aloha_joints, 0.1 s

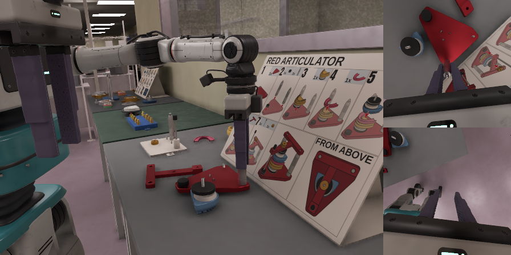R joints -27 122 50 120 123 -91 52, 345 -275 1139, 0 0 -100, -3 -100 0, 43. L joints 94 1 -98 43 98 -87 -153, 596 41 978, 0 0 -100, 25 97 0, 20. Torso joints 406. Base. Camera 557 -610 1238, -11 96 -25, 99 10 -7
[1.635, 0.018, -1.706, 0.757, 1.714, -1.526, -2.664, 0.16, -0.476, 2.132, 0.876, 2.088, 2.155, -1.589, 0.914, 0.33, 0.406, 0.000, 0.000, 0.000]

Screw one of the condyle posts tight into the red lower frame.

[1.628, 0.020, -1.692, 0.758, 1.698, -1.531, -2.869, 0.27, -0.477, 2.133, 0.876, 2.088, 2.155, -1.588, 0.915, 0.33, 0.406, 0.000, 0.000, 0.000]
